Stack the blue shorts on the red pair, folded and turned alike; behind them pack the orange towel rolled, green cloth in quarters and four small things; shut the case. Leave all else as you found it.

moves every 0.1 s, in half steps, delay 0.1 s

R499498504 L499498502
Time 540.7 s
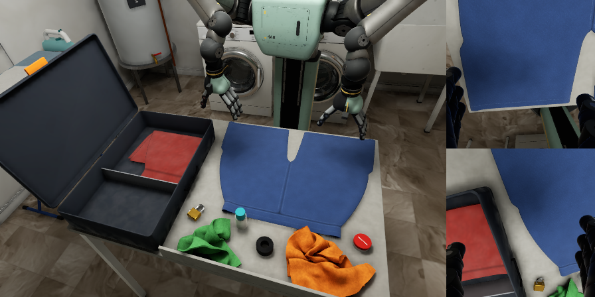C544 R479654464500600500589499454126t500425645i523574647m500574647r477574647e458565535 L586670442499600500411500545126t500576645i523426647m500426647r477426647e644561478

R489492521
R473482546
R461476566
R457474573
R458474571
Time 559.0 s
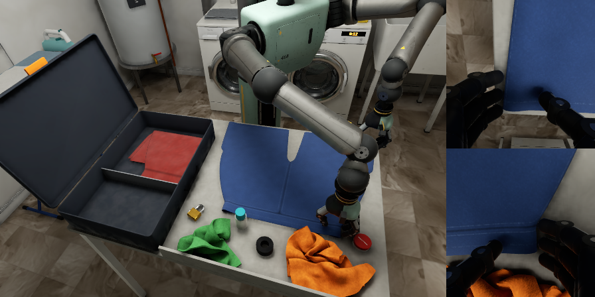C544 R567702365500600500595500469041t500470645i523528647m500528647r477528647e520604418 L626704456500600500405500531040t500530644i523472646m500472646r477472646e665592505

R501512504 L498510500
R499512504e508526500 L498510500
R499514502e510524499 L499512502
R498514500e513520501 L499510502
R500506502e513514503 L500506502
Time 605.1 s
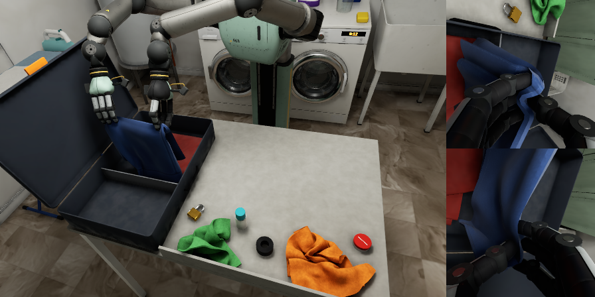C544 R382642444506584447509446416002t500487642i523503646m500507648r477494643e396579557 L430642430489581443485442420003t500516643i523504644m500494648r477500645e510569485

R506528530504498501500e493504512 L516526523506494499500
R506526531504498501500 L519526524506492499500
R507522533504500501500 L519524526506492499500
R509524535504500501500 L519522526508492500500
R507522535504500501500 L519522526508492500500
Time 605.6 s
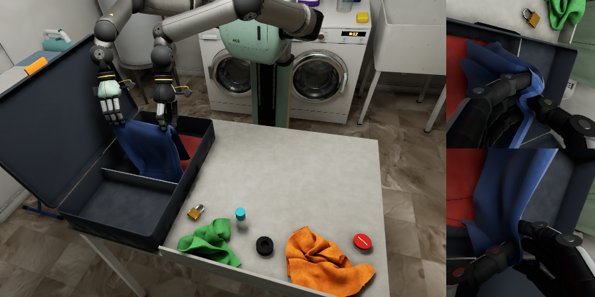C544 R384650451506586450510449414002t500487642i523504647m500507648r477494643e393580563 L432650437492585447487447416003t500515643i523504644m500494648r477499645e510570484

R508524533504500501500 L521524526506492499500
R508524531505500503500 L519524524506494499500
R508526533507500502500 L519524524508496498500
R508526531507502502500 L520526522508496498500e500508494
R510528530509504502500 L520528522508496498500e500508494
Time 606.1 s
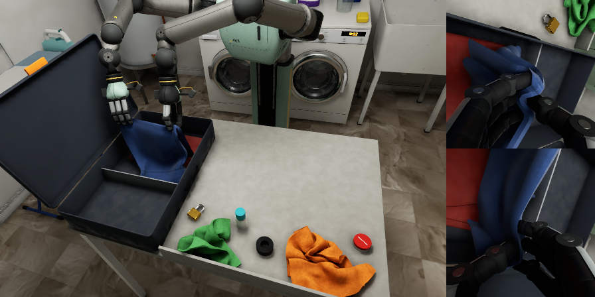C544 R387656459506588453510453413002t500487642i523504647m500507648r477494643e390582568 L435656444494588453490452413003t500515643i523504644m500494648r477499645e510572482

R510528530509504502500 L520528522508498498500
R507528529509502502500 L520528522508498500500
R507528529509502502500 L520528522508498500500
R509528527509504502500 L520526520508496498500
R509530529509504502500e501502496 L520528520508496498500
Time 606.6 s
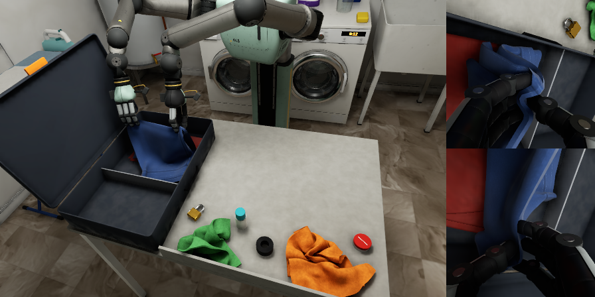C544 R390664465504591459507459409002t500487642i523504647m500507648r477494643e389584569 L437664451495591459490459409003t500515643i523504644m500494648r477499645e511574479

R509530529509504502500 L518528520508498498500
R509530529509504502500 L520530520508498498500m500518491
R509530529511504501500 L520530520508500500500
R509530529511504501500 L518528520510502499500
R509530527513504501500 L518528520512502497500
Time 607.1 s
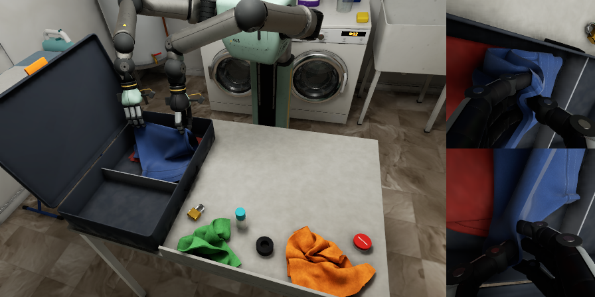C544 R392672472502594466504466406002t500487642i523503646m500507648r477494643e389585570 L440672458496594466489466407003t500515643i523504644m500494648r477499645e512577476

R507530527513506501500 L518530522512502497500
R507530527513506501500 L518532522510502498500
R509530527511506501500 L518530520510504498500
R509532527511506501500 L518530520512504499500
R509530527513506501500 L518530520512502499500
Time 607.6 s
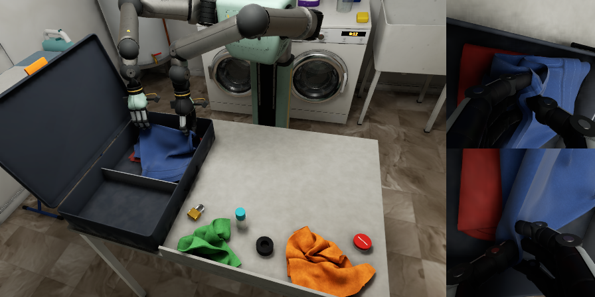C544 R395680478500597475498475403002t500487642i523503646m500507648r477494643e389587567 L442680464496597475485475404003t500515643i523504644m500494648r477499645e513581473

R508528525511504501500m500482492e506504482 L517528518510502498500
R506518515506502500500 L513518509506502499500
hold
R500500506 L508500500
hold
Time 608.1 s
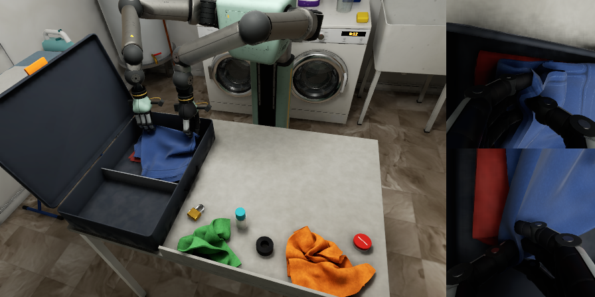C544 R396686482500598481495481402002t500487643i523502646m500507648r477494643e389588565 L444686468496598482482482403003t500515643i523504644m500494648r477499645e514585470

hold
R500500502
R500498500 L509496496
R496484493496496501500 L505482486496496499500
R492468484492492500500 L501468479490494501500e495480514
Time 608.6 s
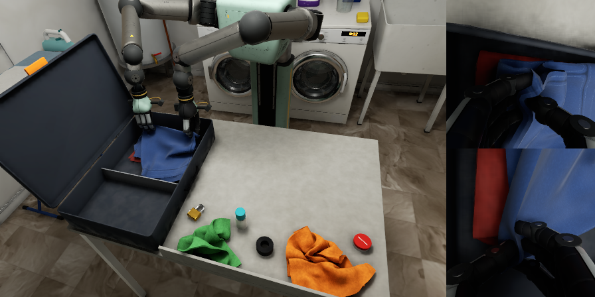C544 R396685482500598481495481402002t500487643i523502646m500507648r477494643e390588565 L444685468496598482482481403003t500515643i523504644m500494648r477499645e514585470

R489460480490488501500 L500460475488492501500e496476516
R488460478488488501500 L499460473488492501500e496478516
R490460478488490501500 L500460469488492501500
R488460476488488501500 L500460467486492502500
R487462474488488501500 L499460465486492502500
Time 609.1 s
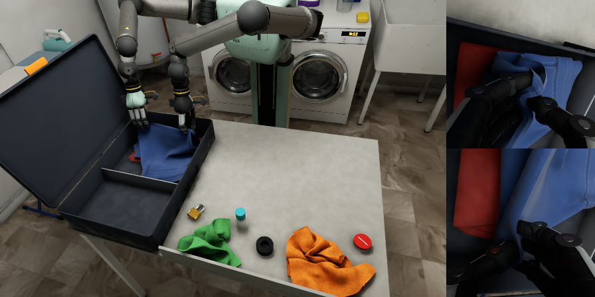C544 R394675476502596471504471404002t500487643i523503646m500507648r477494643e389585568 L442675461496596472487471405003t500515643i523504644m500494648r477498645e513579474

R485464475488490501500 L499462465488494501500
R485464475490492501500 L499462465490496501500
R485464475492492500500 L499464465490498501500
R485464473492494500500 L499464463490498501500
R485466473492494500500 L497464464490498501500
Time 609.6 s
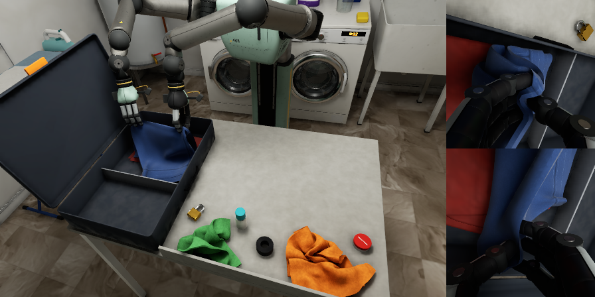C544 R391666468506592462511461408002t500487643i523504647m500506648r477494643e389584569 L439666453495593462489462408003t500515643i523504644m500494648r477498645e512574478

R485466473492494500500e507490488 L497466464490498501500
R482466472492494500500 L496466462490498501500
R482468472492494500500 L498468459490498501500
R484470469492492500500 L498468459490500501500
R482472470492494500500 L498470459490500501500
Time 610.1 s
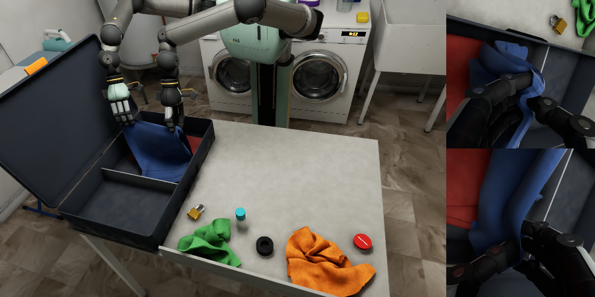C544 R387657459509589455515454412002t500487643i523505647m500507648r477494643e391582567 L435657444494589455489455411003t500515643i523504644m500494648r477498645e511572481

R481472468492494502500 L497472455492500500500
R483474465494494501500 L497474455492502500500
R481476466496494501500 L497474455494502500500
R482478463496494501500t500519490 L496476453494502501500
R483480467494496501500 L497480457494502501500
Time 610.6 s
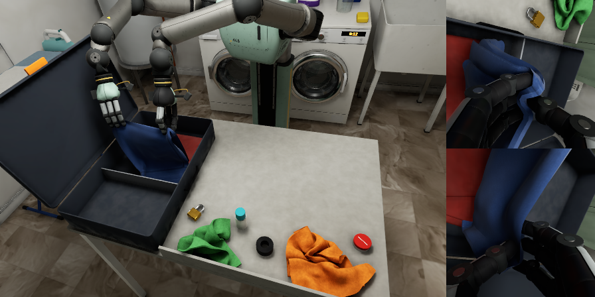C544 R383651449512586451520449416002t500487643i523505647m500507648r477494643e394582560 L431651434492586450486450415003t500515643i523504644m500494648r477498645e509572483

R489486480496498501500 L503486470
Ri500484492
hold
hold
hold
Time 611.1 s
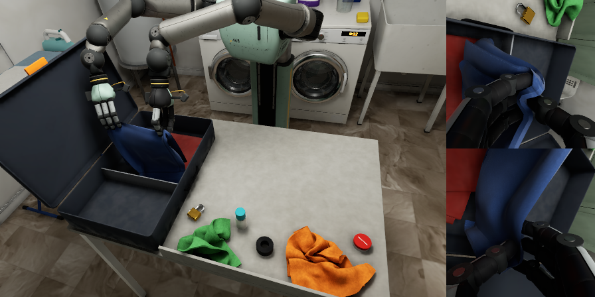C544 R382649445513585449521448417002t500487643i523505647m500507648r477494643e396582555 L430649429491585449485448416003t500515643i523504644m500494648r477498645e508573483

hold
hold
hold
hold
hold
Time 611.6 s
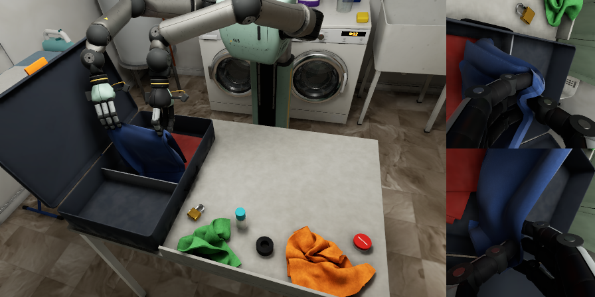C544 R382649444513585449521447417002t500487643i523505647m500507648r477494643e396582555 L430649429491585449485448416003t500515643i523504644m500494648r477498645e508573483

hold
hold
hold
hold
hold
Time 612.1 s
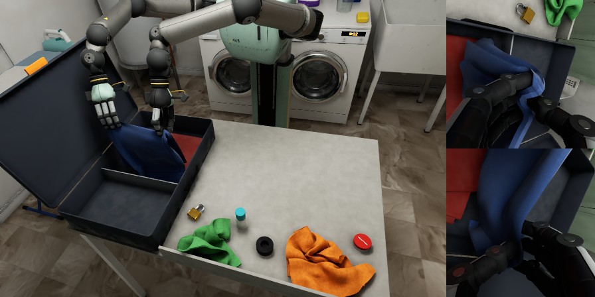C544 R382649444513585449521447417002t500487643i523505647m500507648r477494643e396582555 L430649429491585449485448416003t500515643i523504644m500494648r477498645e508573483

hold
hold
R497514505 L511514495
R498532507 L511532495
R498542507 L512540497
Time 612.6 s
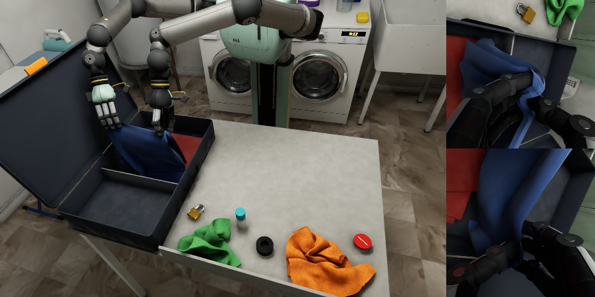C544 R382651445513585449521448417002t500487643i523505647m500507648r477494643e396583555 L430651429491585449485448416003t500515643i523504644m500494648r477498645e508573483

R496538507e497516497 L512538499
R500536515502500501500 L516536504502496500500
R504530522505502503500 L518530512504494499500e495514497
R507528529505504503500 L520524520504494499500e496506499
R508524533504504501500 L521522524504494499500
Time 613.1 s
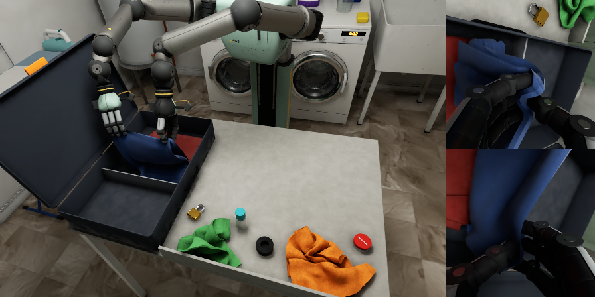C544 R383660447512586451520449416002t500487643i523505647m500507648r477494643e394586557 L431661432492586451486450415003t500515643i523504644m500494648r477498645e508577481

R507522535504502501500 L522522527
R509520535505502503500 L522520527504494499500
R509520535505504503500 L521518526504494499500
R509520535507504502500 L523520525504494499500
R509522535507504502500 L523522527506496499500
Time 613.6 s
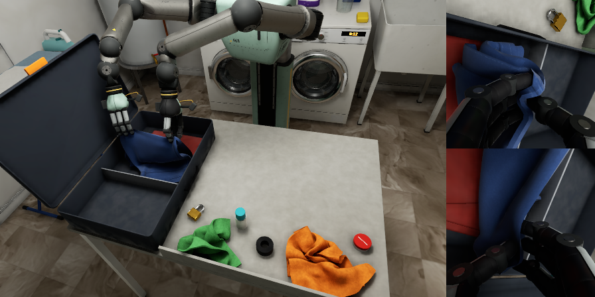C544 R385666455510588453517452414002t500487643i523505647m500507648r477494643e391587563 L433666440493588453488453413003t500515643i523504644m500494648r477498645e508578480

R509524535509504502500 L523522527508496498500
R508524533509504502500 L521522526508496498500
R510522532509504502500 L521522526508496498500
R509522535511504503500 L521520526508496498500
R509522535511504503500e502496500 L521520526508496498500
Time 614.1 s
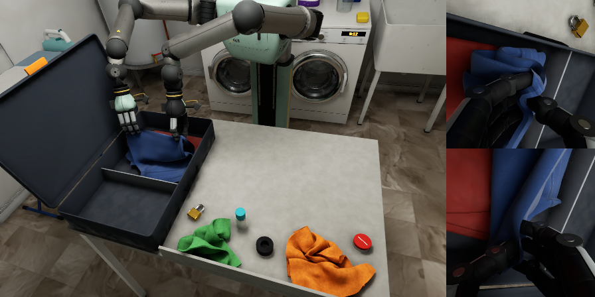C544 R389672463507591459514459410002t500487643i523505647m500507648r477494643e389588566 L437673448495591459489459409003t500515643i523504644m500494648r477498645e509579478

R510522532509504502500 L523522525508496500500
R510522532509506502500 L523522525510496499500
R511522534509506504500 L521520526510496498500
R509522535511506503500 L521520526508496498500
R509522535511506501500 L522522527510500498500
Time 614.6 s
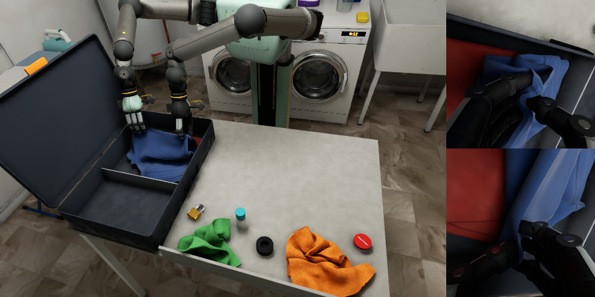C544 R392678471504594466510466407002t500487643i523504647m500507648r477494643e389588567 L440678456496594467489467406003t500515643i523504644m500494648r477498645e511581475

R511522534513508501500 L522522527510502498500
R511522534513510501500 L521522526512502497500
R511522534513510503500 L521522526512502497500
R509522535513510503500 L522522527512504499500e508506490
R509522535515510500500 L522520527512504499500e508506490
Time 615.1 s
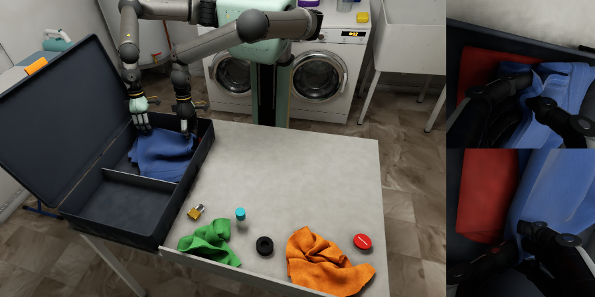C544 R395684479501597476502476403002t500487643i523503646m500507648r477494643e388589567 L443685465497597476485476404003t500514643i523504644m500494648r477498645e512584472

R511522534515510500500 L521520526512504497500e507514488
R510520532513510503500 L521520526512502497500
R505512521 L516512514508500498500
Ri500488494
hold
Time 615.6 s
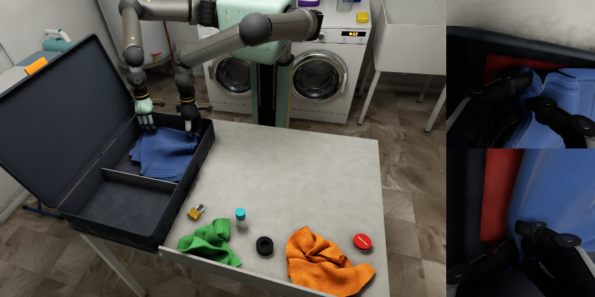C544 R397689485499599484495484401002t500487643i523502646m500507648r477494643e389590566 L445689471497599485482484403003t500514642i523504644m500494648r477498645e514586470

hold
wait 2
R502504508508504500500e510496477 L513504501508500498500
R503508514516508500500 L514508507515502496500
R503510514520510499500 L514512507517504496500
R503510514520510499500 L512510507517504496500
